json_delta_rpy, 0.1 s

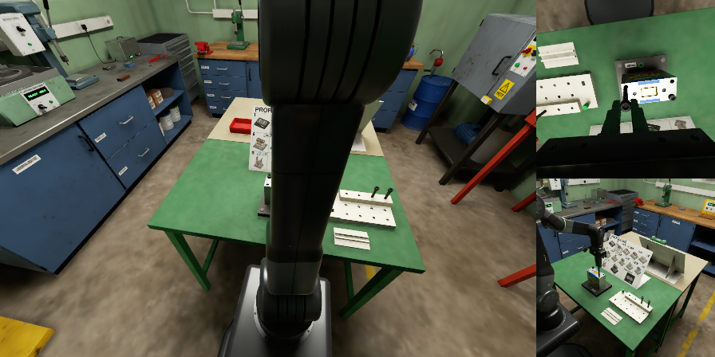R 427 3 1091, 1 -1 -100, 3 100 -1, 15. Base. Camera -89 15 1538, 70 13 -70, 18 -98 0

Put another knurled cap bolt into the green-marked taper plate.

{"arm": {"position": {"x": 0.2, "y": 0.1, "z": -2.3}, "grip": 0.00}}
